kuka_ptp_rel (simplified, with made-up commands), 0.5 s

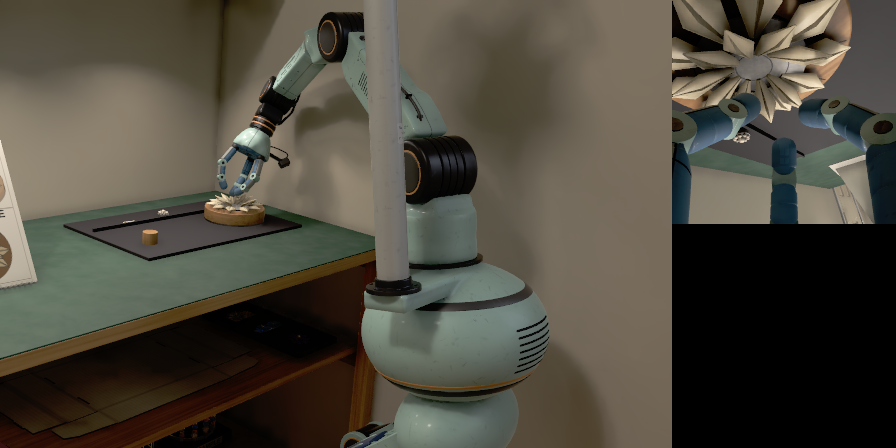R joints 20 40 74 35 70 -158, 556 -79 87, 4 51 -86, -52 74 42, 28, tips 0 -26 148, 17 10 146, -17 10 146. Torso joints 188. Base. Camera -804 1252 518, 60 -76 -25, -77 -63 9

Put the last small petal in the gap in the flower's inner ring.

PTP_REL {A1 -0.08, A2 -0.31, A3 -1.26, A4 -0.31, A5 1.23, A6 1.01}
GRIP(23.9)
SET_thumb({thumb_x 0.0, thumb_y 2.9, thumb_z -0.3})
